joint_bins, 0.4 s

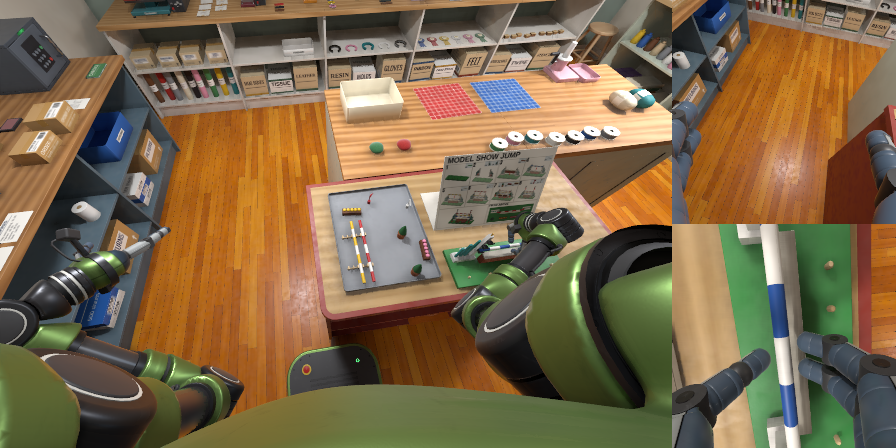R joints 59 19 80 25 -72 116, 392 -693 102, -9 -20 -98, -100 2 9, 21, tips 0 -19 146, 12 19 147, -12 18 147. L joints 56 -1 146 76 -112 76, 419 399 409, 81 14 -58, 17 -98 0, 126, tips 0 75 145, 12 -74 147, -12 -74 147. Torso joints 774. Base. Camera 99 -12 904, 51 -8 -86, -16 -99 0

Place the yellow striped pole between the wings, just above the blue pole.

128 129 142 126 115 135 42 128 128 128 128 128 128 128 129 128 128 128 128 128 128 128 255 128 128 128 128 128 128 128 128 128 128 128 128 128
